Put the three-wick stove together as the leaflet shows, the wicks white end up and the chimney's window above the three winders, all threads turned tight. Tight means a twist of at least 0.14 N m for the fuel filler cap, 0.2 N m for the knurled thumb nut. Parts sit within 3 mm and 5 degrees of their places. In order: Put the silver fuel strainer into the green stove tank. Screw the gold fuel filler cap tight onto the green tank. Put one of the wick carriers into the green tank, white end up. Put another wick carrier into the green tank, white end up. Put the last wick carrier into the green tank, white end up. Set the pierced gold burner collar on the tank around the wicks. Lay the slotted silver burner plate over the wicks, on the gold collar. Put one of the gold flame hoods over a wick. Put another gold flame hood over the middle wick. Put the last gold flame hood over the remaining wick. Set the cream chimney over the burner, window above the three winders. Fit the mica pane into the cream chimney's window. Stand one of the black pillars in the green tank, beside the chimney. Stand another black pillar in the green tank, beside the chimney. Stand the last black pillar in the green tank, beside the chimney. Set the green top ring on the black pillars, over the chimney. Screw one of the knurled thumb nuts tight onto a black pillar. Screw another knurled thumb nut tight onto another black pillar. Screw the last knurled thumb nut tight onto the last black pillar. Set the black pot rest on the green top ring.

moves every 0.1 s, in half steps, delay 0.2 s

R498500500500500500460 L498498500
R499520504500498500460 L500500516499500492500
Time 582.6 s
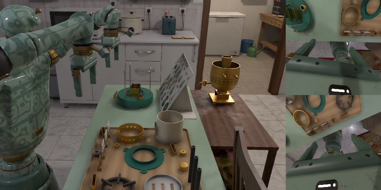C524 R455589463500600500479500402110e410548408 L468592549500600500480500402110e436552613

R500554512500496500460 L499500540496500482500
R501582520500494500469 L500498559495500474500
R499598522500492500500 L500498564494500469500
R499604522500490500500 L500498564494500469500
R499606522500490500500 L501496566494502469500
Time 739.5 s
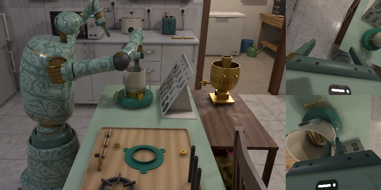C524 R493631634500600500513500599015e475594566 L441591717542591508520500402110e374583751

R498454498500502500500
R499440490500514500500
R495432476500526500500
R490446451500534500500
R487468431500538500500
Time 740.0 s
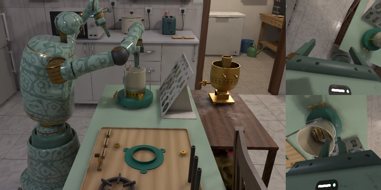C524 R493619633500600500518500598026e473586567 L441591717542591508520500402110e374583751

R485490419500538500500
R483504417500538500500
R481510418500540500500e493510414
R483516417498538502500e487506417
R483518415498538502500
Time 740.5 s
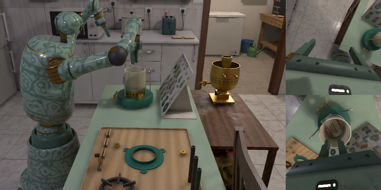C524 R490612615501600501550499587026e473584550 L441591717542591508520500402110e374583751

R483518417500538502500
R483516417500540502500
R481516416498540502500
R481518418498538500500
R483520417498540500500
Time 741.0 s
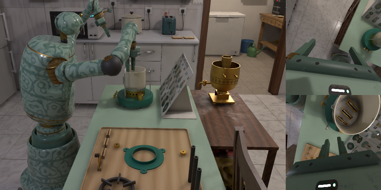C524 R485616593501600501578499563026e468589528 L441591717542590508520500402110e374583751

R483518417500540502500e454514427
R483518417500538502500e448512428
R483516417498538500500
R483516417498540500500
R483516417500540500500
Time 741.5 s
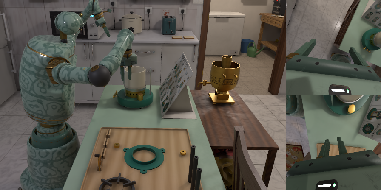C524 R481621571500600501595499531026e457594508 L441591717542590508520500402110e374583751

R483516417500538502500
R483516417498538502500
R483518419498538500500
R483518419498538500500
R483516419500538500500
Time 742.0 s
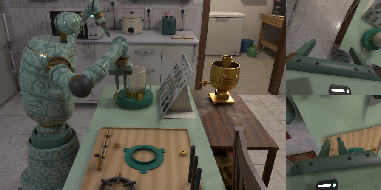C524 R477626549500600501600500494026e440599492 L441591717542590508520500402110e374583751

R483514419500538500500
R483514419498538500500
R483516419498540500500
R483516419500538500500
R483516419500538500500
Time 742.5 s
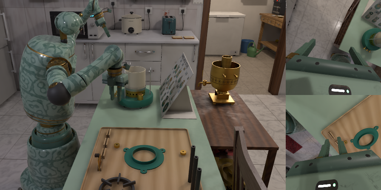C524 R472630526500600501591500459026e421604483 L441591717542590508520500402110e374583751

R483516419498538500500
R483516419498538500500
R483516419500538500500
R483518419500540500500
R483518417498540500500
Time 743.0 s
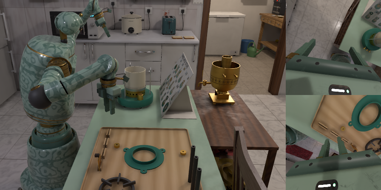C524 R468635504501600501570500429026e404606480 L441591717542590508520500402110e374583751

R483516417498538500500
R483514419500538500500
R483518419500538500500
R486520421498538500500
R486526423498538500500
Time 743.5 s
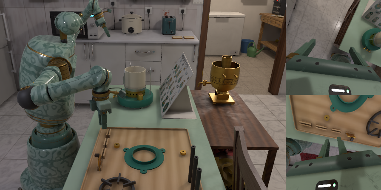C524 R463640482501600502539501408026e394606480 L441591717542590508520500402110e374583751

R485532429500538500500
R489540443500534500500
R493544463498528498500
R498528482498516498500
R499508496
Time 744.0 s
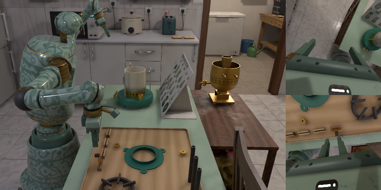C524 R460648462500600502505502400026e391608480 L441591717542590508520500402110e374583751

hold
R500498502500500500500
R500500500
R500508500499500496500e496512501
R500518502497498494500e490520501
